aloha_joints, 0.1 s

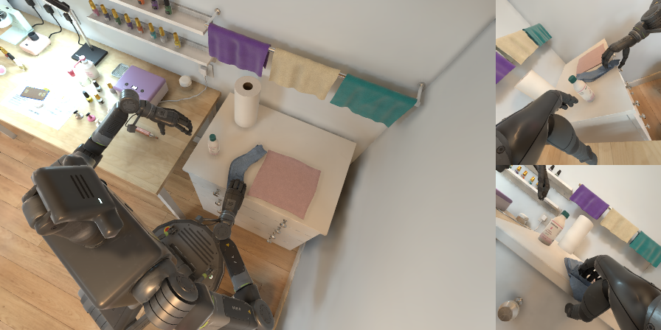R joints 22 41 -71 114 -50 -40 89, 409 -43 311, 58 31 -75, 66 36 66, 58, tips 15 10 124, 21 84 125, 5 84 125, -13 84 121, -28 86 109. L joints 7 38 13 120 73 -86 -31, 391 279 431, 11 -14 -98, -63 75 -18, 96, tips 15 12 123, 21 -106 124, 4 -106 125, -13 -107 122, -28 -104 102. Torso joints 296. Base. Camera 148 -302 1397, 33 25 -91, 69 -73 5
[0.124, 0.666, 0.223, 2.094, 1.275, -1.501, -0.534, 1.00, 0.015, 0.012, 0.123, 0.021, -0.106, 0.124, 0.004, -0.106, 0.125, -0.013, -0.107, 0.122, -0.028, -0.104, 0.102, 0.386, 0.723, -1.246, 1.989, -0.873, -0.690, 1.559, 0.61, 0.015, 0.010, 0.124, 0.021, 0.084, 0.125, 0.005, 0.084, 0.125, -0.013, 0.084, 0.121, -0.028, 0.086, 0.109, 0.296, 0.000, 0.000, 0.000]

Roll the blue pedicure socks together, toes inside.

[0.124, 0.666, 0.222, 2.094, 1.275, -1.502, -0.534, 1.00, 0.015, 0.012, 0.123, 0.021, -0.106, 0.124, 0.004, -0.106, 0.125, -0.013, -0.107, 0.122, -0.028, -0.104, 0.102, 0.272, 0.692, -1.178, 1.907, -1.248, -0.639, 1.822, 0.60, 0.015, 0.010, 0.124, 0.021, 0.084, 0.126, 0.004, 0.083, 0.125, -0.013, 0.084, 0.121, -0.027, 0.086, 0.109, 0.296, 0.000, 0.000, 0.000]
